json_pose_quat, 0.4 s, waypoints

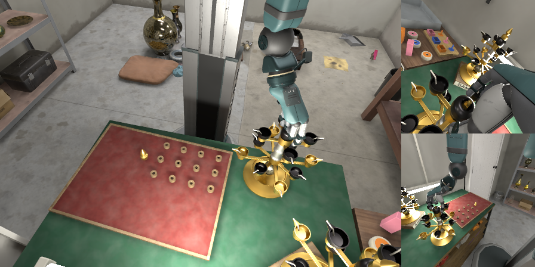R 395 359 247, -9 15 -98, 86 51 0, 35, tips 15 12 124, 15 82 126, 6 43 73. Base. Camera 844 251 700, -61 -19 -77, -33 94 3
{"arm": {"position": [0.395, 0.359, 0.247], "rotation": [0.078, -0.491, -0.867, -0.042], "gripper": 0.035, "thumb": [0.015, 0.012, 0.124], "index": [0.015, 0.082, 0.126], "middle": [0.006, 0.043, 0.073]}, "base": [0.000, 0.000, 0.000]}

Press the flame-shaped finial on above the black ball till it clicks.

{"arm": {"position": [0.395, 0.359, 0.292], "thumb": [0.015, 0.012, 0.125], "index": [0.015, 0.082, 0.125], "middle": [0.006, 0.043, 0.074]}}
